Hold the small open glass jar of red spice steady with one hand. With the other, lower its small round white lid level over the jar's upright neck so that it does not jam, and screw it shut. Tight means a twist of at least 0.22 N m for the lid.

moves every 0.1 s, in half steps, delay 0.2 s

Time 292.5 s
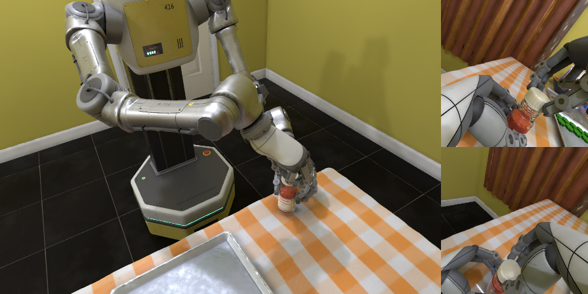C539 R537618369513598518578501437030t515526634i526573636m506572635r489547560e429581404 L537635371456538419412501548035t514475634i524424635m506423635r489426631e525642508

R499510502t502530491 Lt502459484
R499510502t502530490 Lt502459484
R499508502t502530490 Lt502459484
R499506502t502530490 Lt502459484
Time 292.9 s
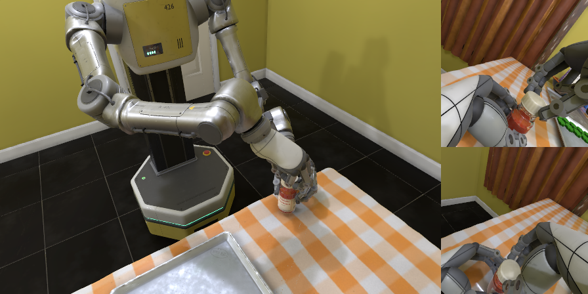C539 R537621369513598518578501437030t515526634i526573636m507572635r489547560e429582405 L537635371456538419412501548035t514475634i524424635m506423635r489426631e525642508

R499504502t502530490 Lt501459484
Rt502530490 Lt501459484
Rt503534488i497480493m500487495 Lt501459484
Rt503538485i497478492m499485494 Lt501459484
Rt504541483i497476491m499483493 Lt501459484
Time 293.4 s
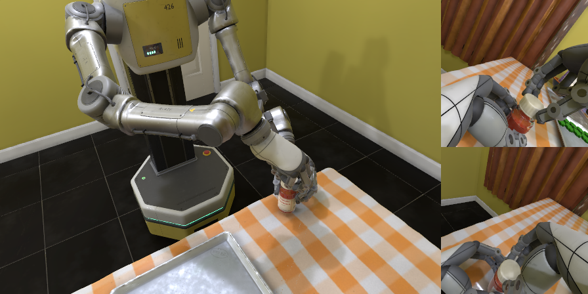C539 R537622369513598517578501437030t515526634i526573635m507571635r489547560e429582405 L537635371456538419412501548035t514475634i524424635m506423635r489426631e525642508

R499502502500504500500t504539485i497477492m499484494 Lt501459484
R497502501500520500500t503537486i497479492m500486494 Lt501459484
R496502502500542500500t503535487i497480493m500487495e498500499 Lt501459484
R495502504500568500500t502533488 Lt501459484
R497502505499586502500t502532489i497481494m499488496 Lt501459484
R498500506499594502500t502532489 Lt501459484
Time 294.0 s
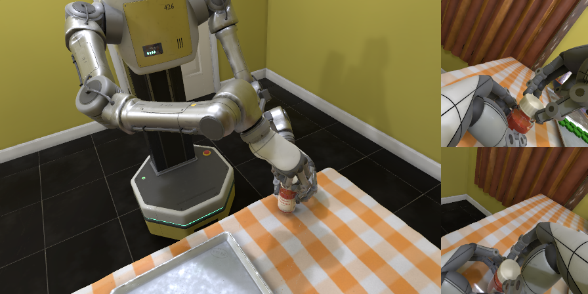C539 R536622369515598516568501427030t515526634i526573635m507571635r489547560e428582404 L537635371456538419412501548035t514475634i524424635m506423635r489426631e525642508

R499500509499596502500t502531490i497482494m499489496e565454521 Lt501459484
R500500507499598502500t502531490e582452535 Lt501459484
R500500507499598502500t502531490 Lt500459484
R501500506499596502500t502531490 Lt500460484
